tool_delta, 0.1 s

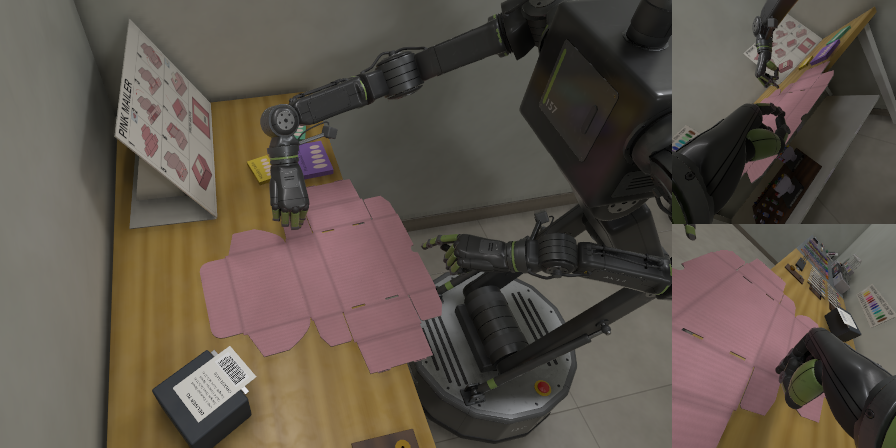R -51 875 727, 0 100 -7, 23 -7 -97, 0, tips 21 44 80, 17 47 124, 6 43 75, -10 40 67, -22 38 60. L 270 893 637, -39 91 11, 87 41 -28, 0, tips 32 -78 95, 29 -110 121, 5 -40 64, -10 -38 58, -22 -37 55. Base. Camera 1680, 3 77 64, 100 -4 0

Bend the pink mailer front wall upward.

R496513509500500484500t500500500i500501501m500501500r500500500l500500500 L547495523517500501500t500500501i500499500m500500500r500500500l500500500 B500500500
